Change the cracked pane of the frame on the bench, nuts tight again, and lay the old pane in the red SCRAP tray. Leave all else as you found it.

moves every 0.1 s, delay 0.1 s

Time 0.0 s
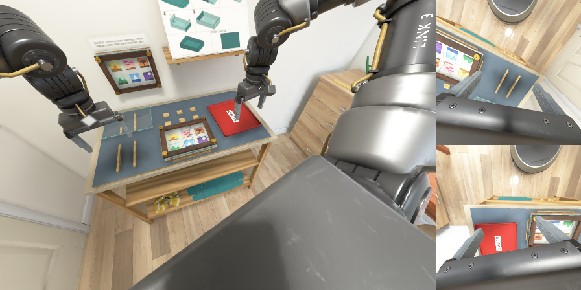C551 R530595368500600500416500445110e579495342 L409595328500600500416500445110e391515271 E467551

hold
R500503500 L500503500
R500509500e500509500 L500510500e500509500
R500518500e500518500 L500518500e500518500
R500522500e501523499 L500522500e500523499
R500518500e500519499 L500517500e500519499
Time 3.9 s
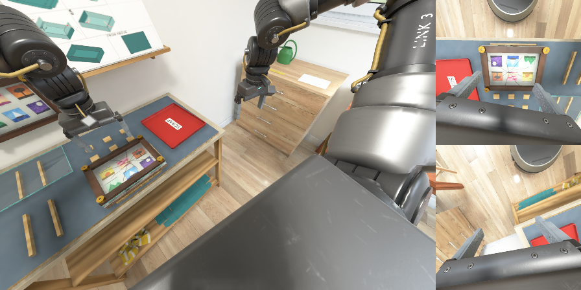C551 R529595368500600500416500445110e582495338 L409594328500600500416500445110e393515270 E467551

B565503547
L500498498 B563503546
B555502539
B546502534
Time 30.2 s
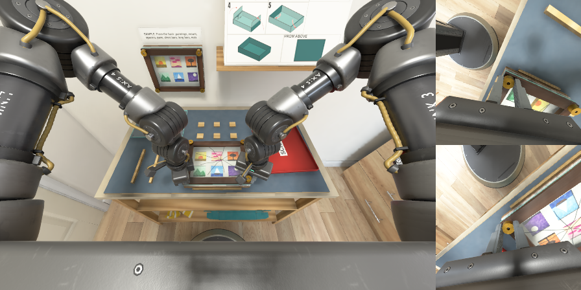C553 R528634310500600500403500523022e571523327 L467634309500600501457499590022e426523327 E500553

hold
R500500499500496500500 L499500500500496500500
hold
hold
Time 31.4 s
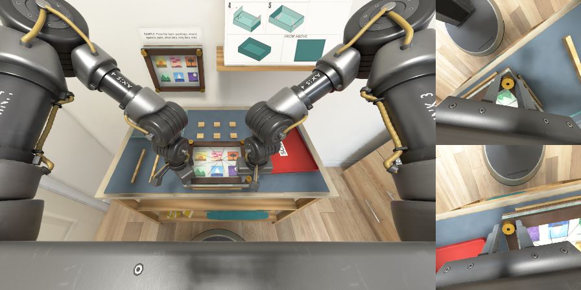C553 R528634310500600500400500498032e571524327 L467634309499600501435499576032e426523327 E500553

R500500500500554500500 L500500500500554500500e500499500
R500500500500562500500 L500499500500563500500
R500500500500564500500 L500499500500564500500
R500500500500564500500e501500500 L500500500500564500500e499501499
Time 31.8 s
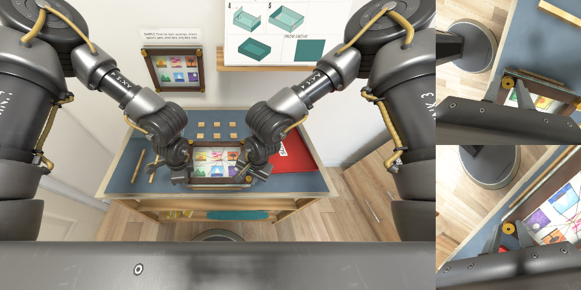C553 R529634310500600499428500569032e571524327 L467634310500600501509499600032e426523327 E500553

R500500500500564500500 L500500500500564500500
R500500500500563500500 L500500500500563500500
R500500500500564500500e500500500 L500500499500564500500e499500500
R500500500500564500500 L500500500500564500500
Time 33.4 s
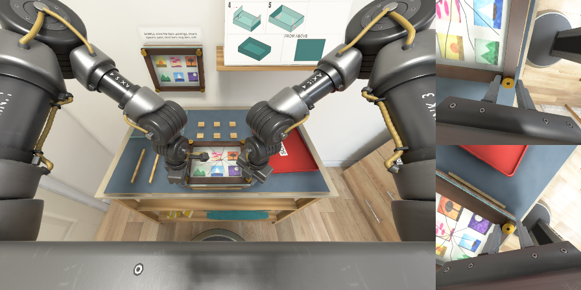C553 R529634310500600500564500424032e571524327 L467634309500600500481500402032e425524327 E500553

R500500499500564500500 L500500500500563500500
R500499500500563499500 L499500500500563500500e502499499
R500500500500563500500 L499500500500564500500
R500500500500564500500e500499500 L500500500500564500500
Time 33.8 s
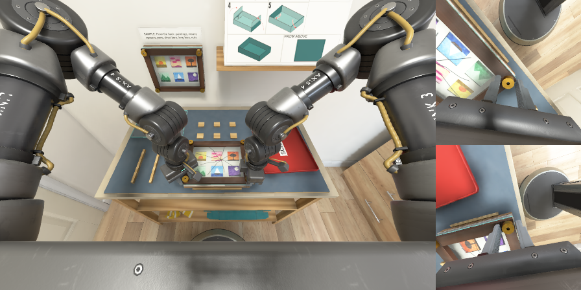C553 R528634310501600500476501403032e571524327 L467634309500600500410500457032e425523327 E500553

R500500499500552500500 L501499500500552500500
R500499500500529500500 L500499500500529500500
R500500500
hold
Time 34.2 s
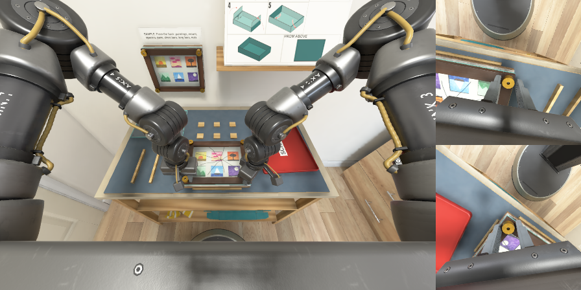C553 R528634310501600500435501424032e570524327 L467634309500600500400500503032e425524327 E500553

R500500500499500500468 L500500500500499500468
hold
R500500500500500500500 L500500500500500500500
hold
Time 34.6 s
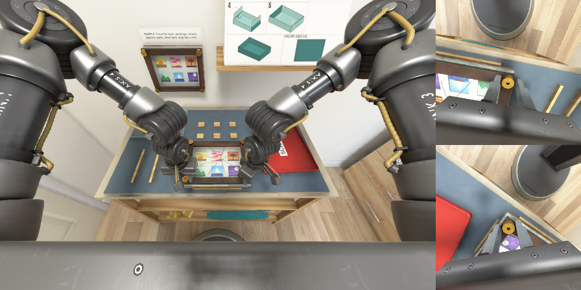C553 R528634310500600499435500424024e571524327 L467634309500600500400500502026e425524327 E500553

hold
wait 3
R500500500500476500500 L500500500500477500500e503498499
R500500500500453500500 L500500500500453500500
R500500500500438500500e498499500 L500500500500438500500
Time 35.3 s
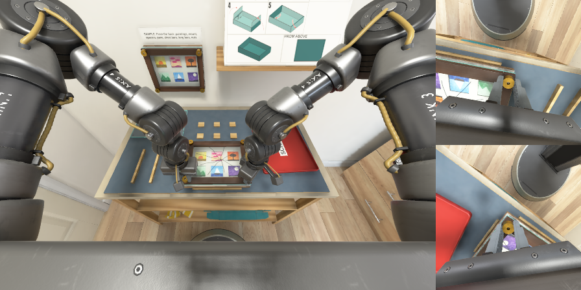C553 R528634310500600500449500414022e571524327 L467634309500600500401500486022e425523327 E500553

R500500500500437500500 L500500500500437500500
R500500500500436500500 L500500500499436500500e501500499
R500500500500436500500 L500500500499436500500
R500500500500436500500e500499500 L500500500500436500500
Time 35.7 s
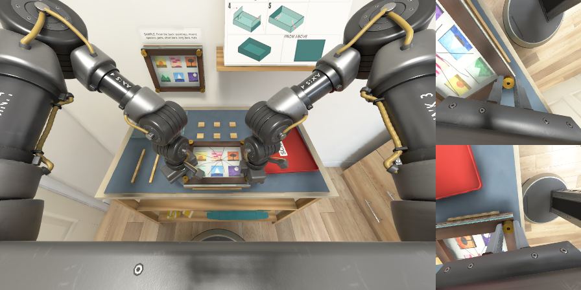C553 R528634310501600500519500402022e571524327 L467634309500600500435500424022e425523327 E500553

R500500500500437500500 L500500500500437500500
R500500500500436500500e500498499 L500500500500436500500e500499501
R500500500500437501500 L500500500500436500500
R500500500500436501500 L500500500500436500500
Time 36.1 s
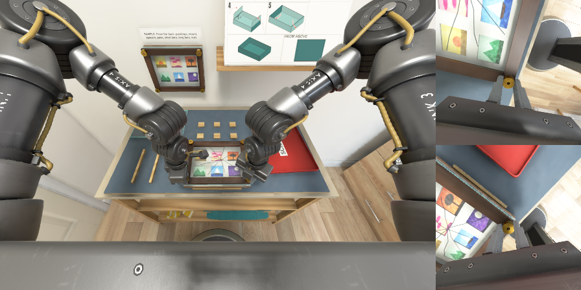C553 R528634310500600500590500457022e571524327 L467634309500600500524500403022e425523327 E500553

R500500500500436501500e501499500 L500500500500436500500e500499499
R500500500500436500500 L500500500500436500500
R500500500500436500500 L500500500500436500500
R500500500500436500500 L500500500500436500500e501499500
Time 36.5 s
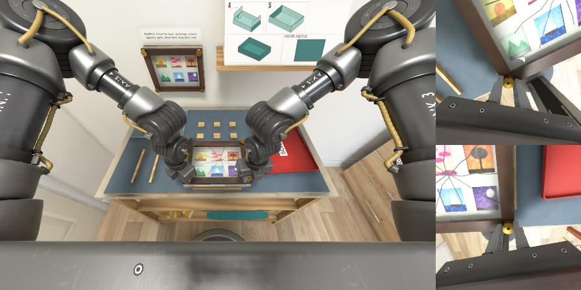C553 R528634310500600500592500539022e571523327 L467633309500600500588500453022e424523327 E500553

R500500500500436500500 L500500500500437500500
R500500500500436500500e501499500 L500500500500436500500
R500500500500437500500 L500500500500436500500
R500500500500437500500e500498499 L500500500500436500500e502498500
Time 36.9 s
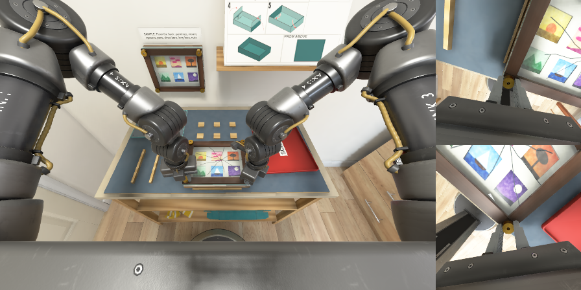C553 R528634310500600500533500595022e571524327 L467633309500600500594500534022e425523327 E500553

R500500500500437500500 L500500500500437500500
R500500500500436500500e500498500 L500500500500437500500
R500500500500436500500 L500500500500436500500
R500500500500436500500 L499500500500437500500e503498499
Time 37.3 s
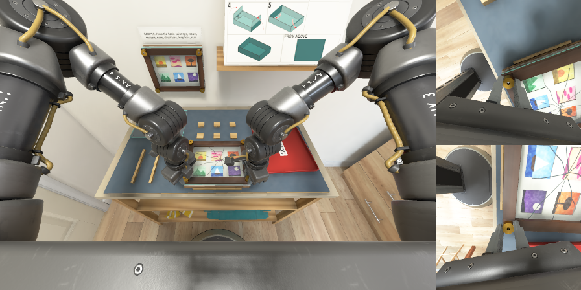C553 R528634310500600500452500588022e571523327 L467633309500600500538500592022e425523327 E500553

R500500500500436500500 L499500500500436500500
R500500500500437500500e497498499 L499500500500437500500
R500500500500441500500 L499500500500440500500
R500500500500459500500 L499500500500459500500
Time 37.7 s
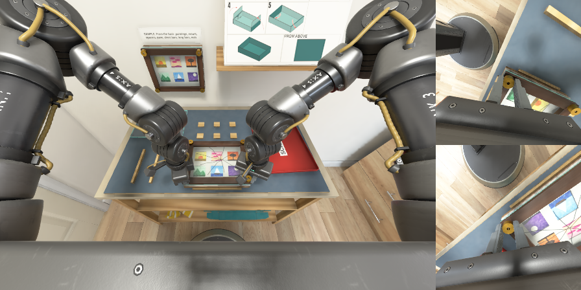C553 R528634310500600500406500533022e571523327 L467633309500600500466500594022e425522327 E500553

hold
L499500500500496500500
hold
hold
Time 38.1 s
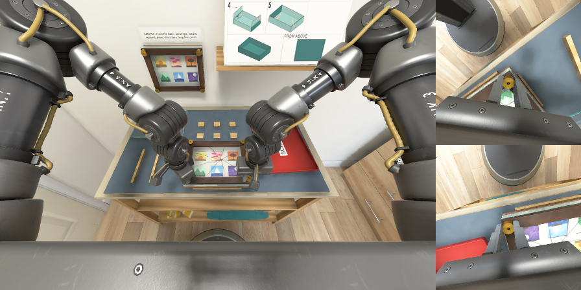C553 R528634310500600500400500498022e571523327 L467633309500600500435500576022e425523327 E500553

R500500500500500500510 L499500500500501500510
hold
hold
hold
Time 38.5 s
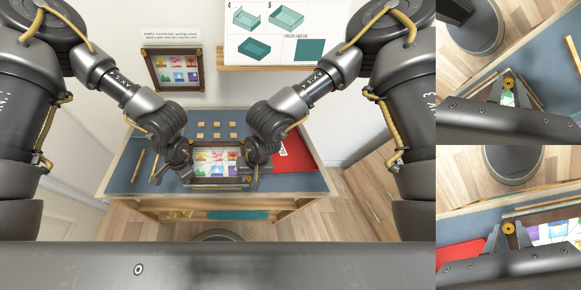C553 R528634310500600500400500498032e571523327 L467633309500600500435500576030e425523327 E500553

L500500500500500500500
hold
R500500499500512500500 L501500500500512500500
R500500500500535500500 L501500500500535500500e502498500
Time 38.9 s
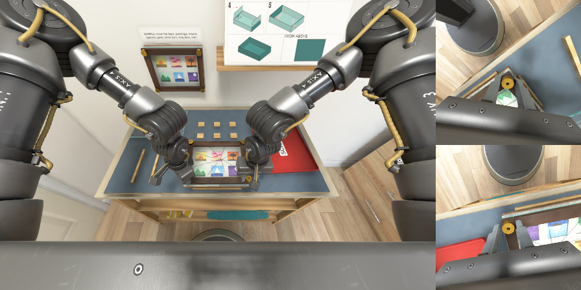C553 R528634310500600500400500498032e571523327 L467633310500600500435500576032e425523327 E500553

R500500500500554500500 L500500500500554500500
R500500500500562500500e500499500 L500500500500562500500
R500500499500563500500 L500500499500563500500
R500500500500564500500 L500500500500564500500e500499500
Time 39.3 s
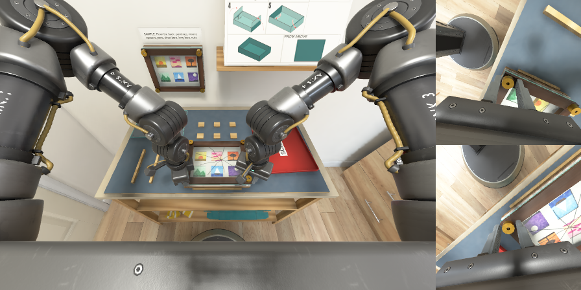C553 R528634310500600500421500562032e571523327 L467634309500600500498500600032e425523327 E500553

R500500500500564500500 L500500500500564500500
R500500500500564500500e500499500 L500500500500564500500
R500500500500564500500 L501500500500564500500
R500499500500563500500 L500500500500563500500e498499500
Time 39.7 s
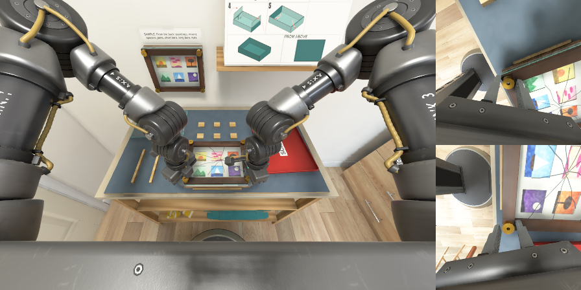C553 R528634310500600500493500600032e571523327 L467634309500600500573500568032e425523327 E500553

R500500500500564500500 L500500500500564500500
R500500500500564500500e499499500 L500500500500564500500
R500500500500563500500 L500499499500564500500
R500499500500563500500 L500500500500564500500e499499500
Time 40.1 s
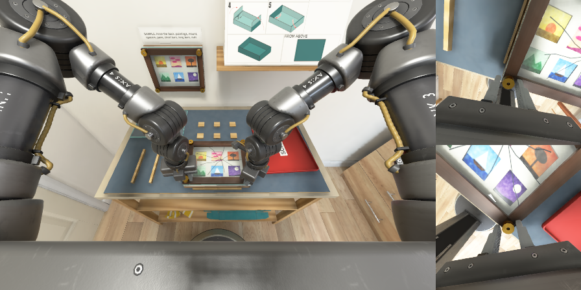C553 R528634310500600500570500572032e571523327 L467634310500600500600500492032e425523327 E500553

R499500499500564500500 L499500499500564500500
R500500499500564500500e499498500 L500500500500563500500
R500500500500564500500 L500499500500563500500
R500500500500564500500 L500500500500564500500e500499500
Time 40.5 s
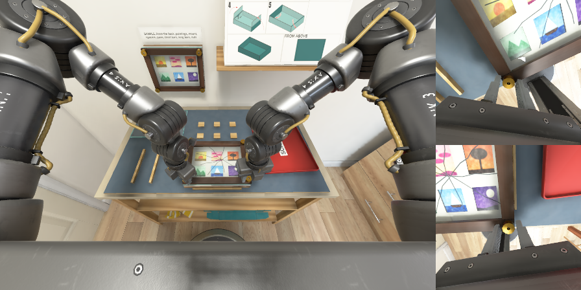C553 R528634310500600500600500497032e571523327 L467633309500600500561500421032e424523327 E500553

R500500500500564500500 L499500500500564500500
R500500500500563500500e498499500 L500500500500564500500e501498500
R500500500500563500500 L500500500499563500500
R500500500500563500500 L500500500500564500500
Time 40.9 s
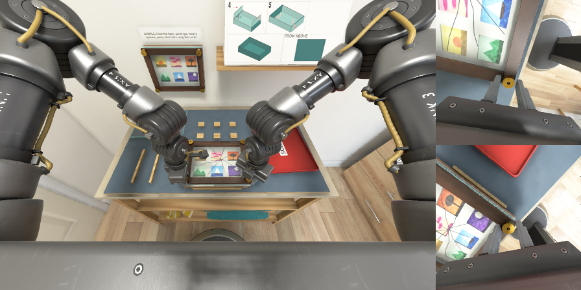C553 R528634310500600501572500430032e571524327 L467633309500600500491500400032e425523327 E500553

R500500500500564500500e500500500 L500500499500563500500e501500500
R500500500500564500500 L500500500500563500500
R500500500500564500500e499498499 L500500500500563500500e502498500
R500500499499563500500 L500500500500564500500
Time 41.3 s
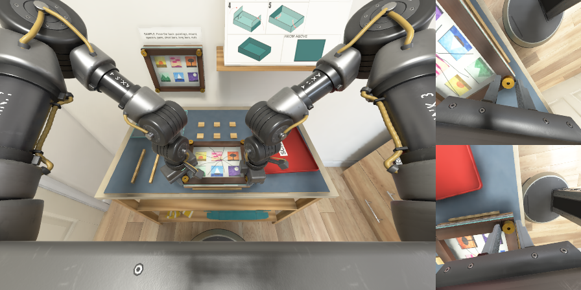C553 R528634310500600501486501401032e571524327 L467633309500600500415500448032e425523327 E500553

R500499500500551500500 L500500500500552500500
R500500500500529500500 L500500500500529500500
R500500500
hold
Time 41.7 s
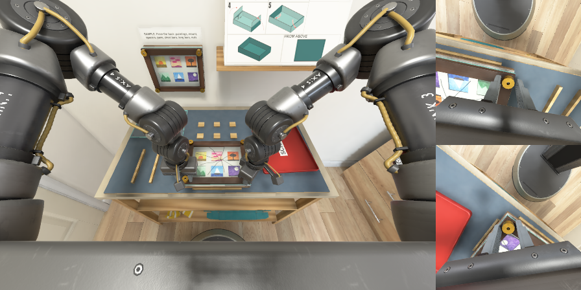C553 R528634310500600500435500424032e571524327 L467634309500600500400500503032e425524327 E500553

R500499500500499500468 L500500500500500500468
hold
R500500500
hold
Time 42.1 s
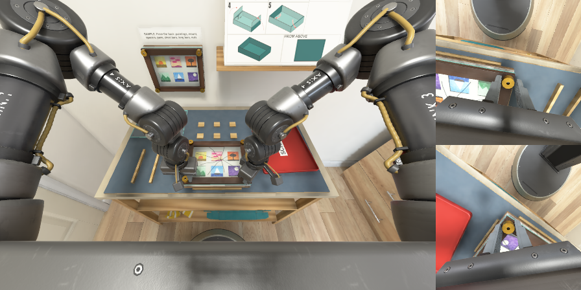C553 R528634310500600500435500424023e571524327 L467634310500600500400500503023e425524327 E500553

hold
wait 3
R500500500500477500500e498498499 L499500499500476500500e502498499
R500500500500454500500 L499500499500453500500
R500500500500439500500 L499500499500438500500
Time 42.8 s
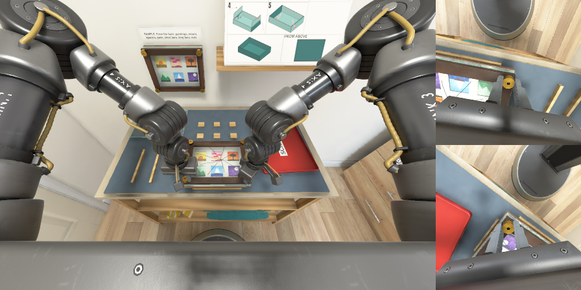C553 R528633310500600500449500414022e571523327 L467633310500600500401500485022e425523327 E500553

R500500500500437500500e500500500 L500500499500437500500e500500500
R500500500500436500500 L500500499500436500500
R500500500500436500500e499498500 L500500499500436500500
R500500500500436500500 L500500500500436500500
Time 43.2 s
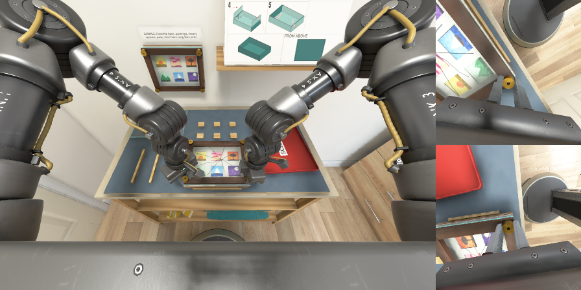C553 R528633310500600500529500404022e571523327 L467633309500600500444500417022e425523327 E500553

R500500500500436500500 L500500500499437500500e498498500
R500500500500436500500 L500500500500436500500
R500500500500436500500e501499500 L500500500500436500500
R500500500500436500500 L500500500500436500500
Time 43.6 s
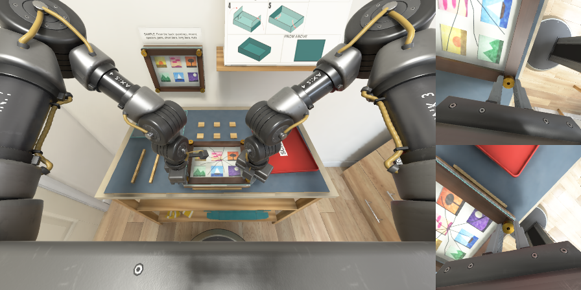C553 R528634310500600500585500448022e571524328 L467634310500600500513500401022e425523327 E500553

R500500500500437500500e500498499 L500500500500437500500e501498500
R500500500500437500500 L500500500500436500500
R500500500500437500500 L500500500500436500500
R500500500500436500500e500500500 L500500501500436500500e500499500
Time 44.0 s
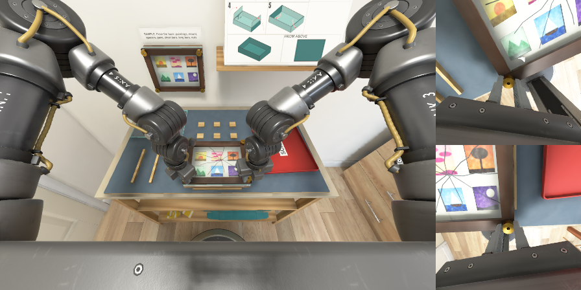C553 R528633310500600500596500529022e571523327 L467633309500600500583500444022e425523327 E500553

R500500500500436500500 L500500501500436500500
R500500500500436500500 L500500501500436500500
R500500500500437500500e500499500 L500500501500437500500e501498499
R500500500500436500500 L499500501500436500500
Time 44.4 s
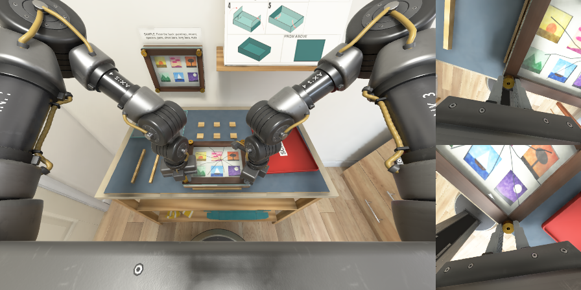C553 R528634310500600500533500594022e571524327 L467633309500600500594500534022e425523327 E500553

R500500500500436500500 L499500501500436500500
R500500500500436500500e499499500 L499500501500436500500e502498499
R500500500500436500500 L499500501500436500500
R500500500500436500500 L499500500500437500500
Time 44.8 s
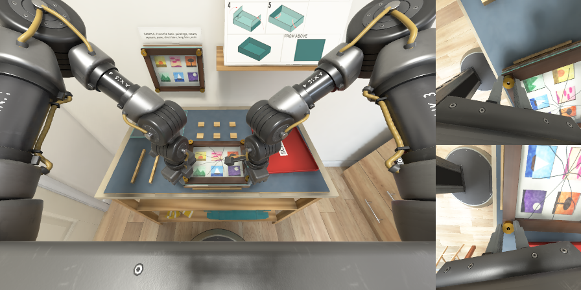C553 R528633310500600500452500588022e571523327 L467633309500600500538500593022e425522327 E500553

R500500500500436500500e499499500 L499500500500436500500
R500500500500437500500 L499500500500437500500
R500500500500440500500 L499500500500440500500e502498499
R500500500500459500500 L499500500500459500500
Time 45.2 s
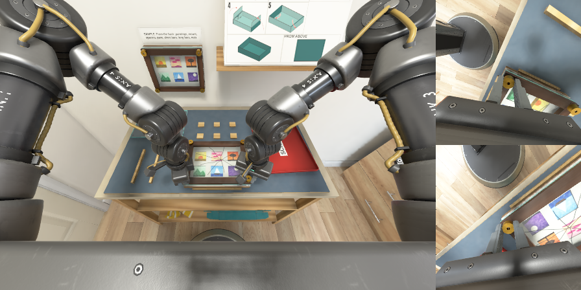C553 R528634310500600500406500533022e571523327 L467633309500600500467500594022e425523327 E500553

R500500500500482500500 L499500500500482500500
R500500500500496500500
hold
hold
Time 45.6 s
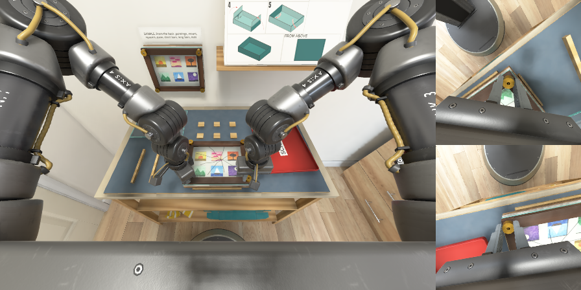C553 R528633310500600500400500497022e571523327 L467633309500600500435500576022e426522327 E500553

R500500500500500500510 L499500500500500500510
hold
hold
hold
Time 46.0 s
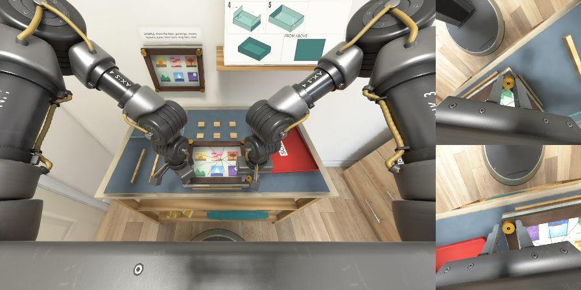C553 R528633310500600500400500497032e571523327 L467633310500600500435500576032e426522327 E500553

hold
hold
R500500499500513500500 L500499500500513500500
R500500499500535500500e499499500 L500499500500535500500
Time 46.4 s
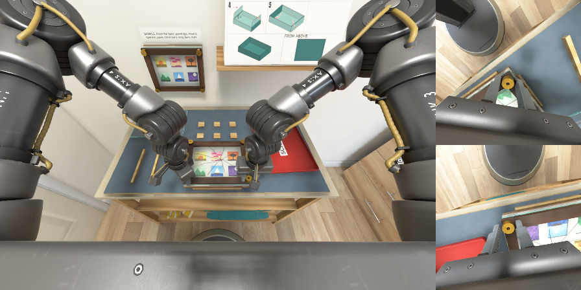C553 R528633310500600500400500502032e571523327 L467633310500600500438500579032e426522326 E500553

R500500500500554500500 L500500500500554500500
R500500500500562500500 L500500499500562500500
R500500500500563500500e501500500 L501500500500563500500e502500500
R500500500500563500500 L501500500500564500500
